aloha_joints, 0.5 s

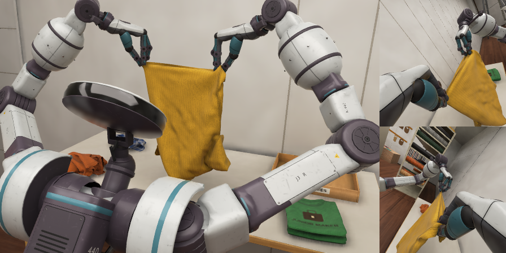R joints 152 47 -59 92 130 -82 -14, 613 -111 1340, 6 30 -95, 17 94 31, 0, tips 21 44 155, 31 63 155, 6 65 156. L joints 151 55 -53 103 107 -85 15, 615 190 1341, 22 -22 -95, -66 68 -31, 0, tips 19 -51 154, 31 -59 154, 6 -65 155. Torso joints 232. Base. Camera -482 -473 1487, 88 37 -30, 40 -92 3
[2.641, 0.953, -0.918, 1.793, 1.862, -1.492, 0.268, 0.00, 0.019, -0.051, 0.154, 0.031, -0.059, 0.154, 0.006, -0.065, 0.155, 2.647, 0.812, -1.028, 1.611, 2.271, -1.429, -0.239, 0.00, 0.021, 0.044, 0.155, 0.031, 0.063, 0.155, 0.006, 0.065, 0.156, 0.232, 0.000, 0.000, 0.000]

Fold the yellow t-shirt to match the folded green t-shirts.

[2.641, 0.953, -0.920, 1.791, 1.860, -1.494, 0.269, 0.00, 0.024, -0.072, 0.147, 0.029, -0.048, 0.149, 0.007, -0.058, 0.152, 2.646, 0.811, -1.029, 1.610, 2.271, -1.432, -0.241, 0.00, 0.023, 0.071, 0.146, 0.029, 0.050, 0.149, 0.006, 0.057, 0.152, 0.232, 0.000, 0.000, 0.000]
